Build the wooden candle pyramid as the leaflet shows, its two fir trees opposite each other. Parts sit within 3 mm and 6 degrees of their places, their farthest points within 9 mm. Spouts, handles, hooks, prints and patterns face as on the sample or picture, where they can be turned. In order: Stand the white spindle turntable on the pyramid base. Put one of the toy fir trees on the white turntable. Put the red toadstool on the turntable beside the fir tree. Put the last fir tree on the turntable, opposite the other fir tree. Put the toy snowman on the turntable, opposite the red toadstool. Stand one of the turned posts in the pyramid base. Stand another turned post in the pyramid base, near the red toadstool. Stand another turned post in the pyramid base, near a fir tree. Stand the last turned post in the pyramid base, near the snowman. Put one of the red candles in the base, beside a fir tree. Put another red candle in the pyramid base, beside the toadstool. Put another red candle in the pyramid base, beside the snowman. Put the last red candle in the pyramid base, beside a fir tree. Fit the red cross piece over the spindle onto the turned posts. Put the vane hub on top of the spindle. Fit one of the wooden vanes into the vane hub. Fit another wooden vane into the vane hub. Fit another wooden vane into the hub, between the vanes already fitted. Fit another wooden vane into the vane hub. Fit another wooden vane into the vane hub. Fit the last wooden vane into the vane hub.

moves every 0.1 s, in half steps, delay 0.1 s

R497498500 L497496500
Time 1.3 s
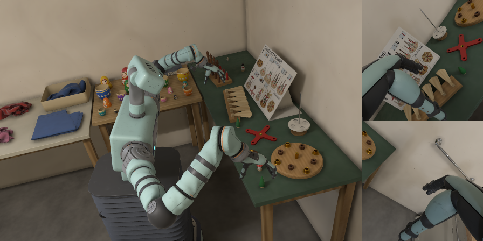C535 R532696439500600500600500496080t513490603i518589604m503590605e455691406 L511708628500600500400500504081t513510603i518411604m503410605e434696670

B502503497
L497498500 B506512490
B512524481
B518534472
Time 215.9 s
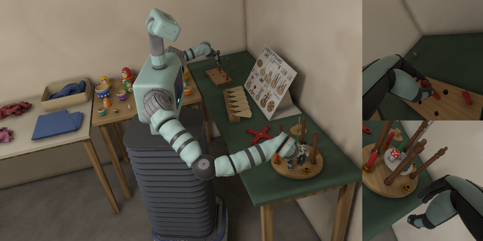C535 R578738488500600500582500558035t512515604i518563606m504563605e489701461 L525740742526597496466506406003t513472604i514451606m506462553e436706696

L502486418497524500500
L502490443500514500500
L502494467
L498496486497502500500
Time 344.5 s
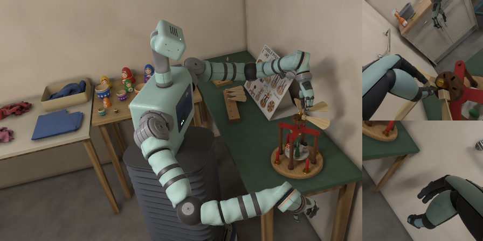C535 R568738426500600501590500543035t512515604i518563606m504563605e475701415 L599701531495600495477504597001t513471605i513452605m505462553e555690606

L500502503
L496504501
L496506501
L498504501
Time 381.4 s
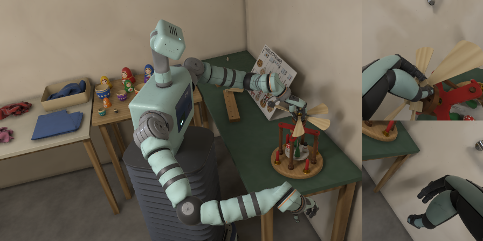C535 R568738426500600501590500543035t512515604i518563606m504563605e475701415 L591708524511599499404511525002t513470604i514450605m506462552e553698598

Lt500502500i500499500
Lt500503500i500498500
Lt500503500
Lt499504500
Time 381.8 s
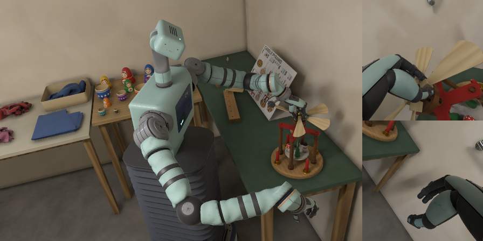C535 R568738426500600501590500543035t512515604i518563606m504563605e475701415 L591708524511599499404511525004t513471604i514448606m506462552e553698598

L498498504t499505500i500498499
L498490504t499510501i499493500m500501504
L498480504t500510501i499492500m500502506
L498468510500498500500t500505500i498495500m499501507
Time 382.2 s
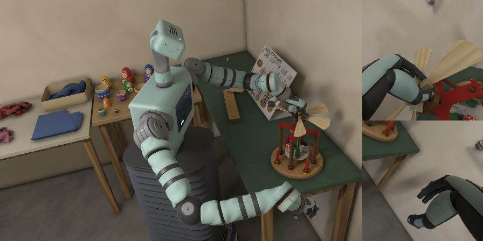C535 R568738426500600501590500543035t512515604i518563606m504563605e475701415 L591707524511599499404511525012t512478604i514444605m506463554e554697598

L497462515500496500500t500501500i499499500m499500506
L495464519500494500500t500498500i499501500
L495474519m500500502
L497484513500498500500t500499500m500500502
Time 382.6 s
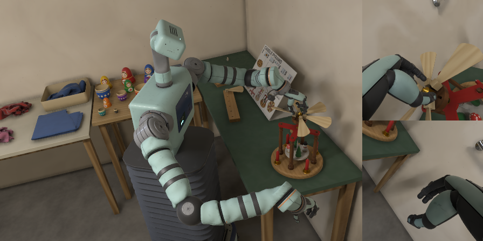C535 R568738426500600501590500543035t512515604i518563606m504563605e475701415 L591701527511599499403511523016t513481604i513441605m505463561e555694599

hold
Lm500500501
hold
Le499508493
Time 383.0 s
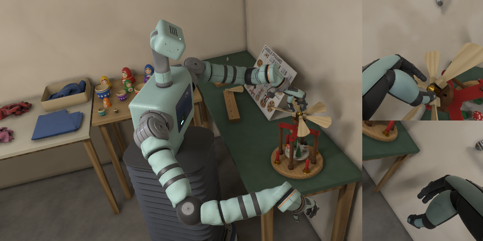C535 R568738426500600500590500543035t512515604i518563606m504563605e475701415 L591699528511599499403511522015t513479604i513441605m505464562e555692600

Le492530478
Le482552460
L498496501e476560450
Le474558446
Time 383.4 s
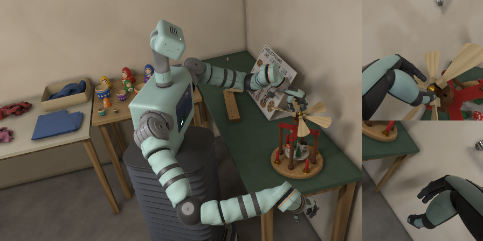C535 R568738426500600500590500543035t512515604i518563606m504563605e475701415 L591699528511599499403511522015t513479604i513441605m505464562e552702593

Le481538461
hold
L497498503
hold
